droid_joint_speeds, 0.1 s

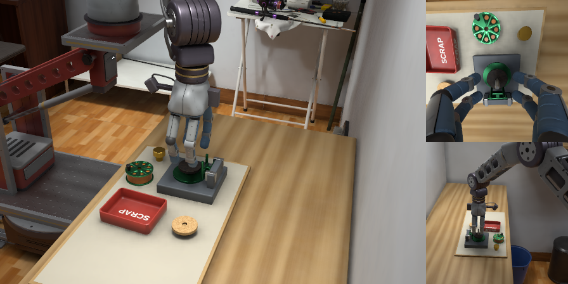R joints 51 54 75 0 51 -140, 694 -528 91, -1 0 -100, 0 100 0, 53, tips 18 -34 147, 18 35 147, -18 34 147, -18 -34 147. Torso joints 450. Base. Camera 942 -1257 561, -23 83 -51, 96 29 4

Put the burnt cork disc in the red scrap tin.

[0.00, 0.12, 0.00, 0.00, -0.12, 0.00, 0.65, -0.002, 0.021, 0.000, 0.000, -0.019, 0.000, 0.000, -0.019, 0.000, 0.000, 0.019, 0.000, 0.000, 0.000, 0.000, 0.00]
